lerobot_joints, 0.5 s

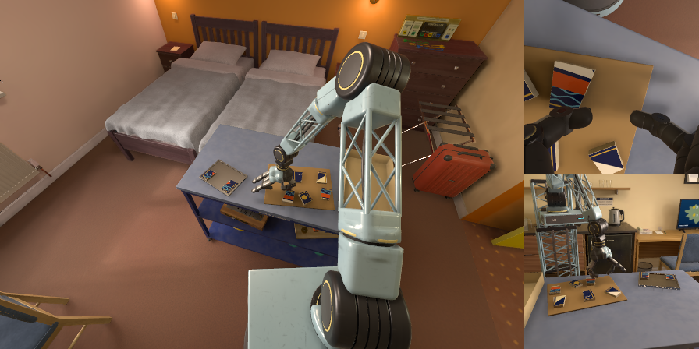R joints 10 51 22 112 -36 21 -50, 649 99 891, 0 8 -100, 4 100 8, 49, tips 0 -37 158, 30 125 157, 0 35 161, -30 124 157. Torso joints 654. Base. Camera 16 200 1800, 63 -2 -78, -3 -100 0
{"j1.pos": 10.2, "j2.pos": 51.5, "j3.pos": 21.7, "j4.pos": 112.5, "j5.pos": -35.9, "j6.pos": 21.4, "j7.pos": -50.0, "grip.pos": 32, "thumb_x.pos": 0.0, "thumb_y.pos": -37.2, "thumb_z.pos": 158.3, "index_x.pos": 30.3, "index_y.pos": 125.0, "index_z.pos": 156.7, "middle_x.pos": 0.0, "middle_y.pos": 34.8, "middle_z.pos": 161.0, "ring_x.pos": -30.3, "ring_y.pos": 124.5, "ring_z.pos": 157.1, "t1.pos": 654.0, "forward.pos": 0.0, "left.pos": 0.0, "turn_left.pos": 0.0}

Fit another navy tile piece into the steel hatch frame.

{"j1.pos": 23.5, "j2.pos": 52.2, "j3.pos": 23.4, "j4.pos": 115.7, "j5.pos": -45.5, "j6.pos": 21.9, "j7.pos": -70.5, "grip.pos": 32, "thumb_x.pos": 0.0, "thumb_y.pos": -37.4, "thumb_z.pos": 158.2, "index_x.pos": 30.3, "index_y.pos": 124.7, "index_z.pos": 156.9, "middle_x.pos": 0.0, "middle_y.pos": 35.7, "middle_z.pos": 161.3, "ring_x.pos": -30.3, "ring_y.pos": 124.4, "ring_z.pos": 157.2, "t1.pos": 654.0, "forward.pos": 0.1, "left.pos": 0.0, "turn_left.pos": 0.0}
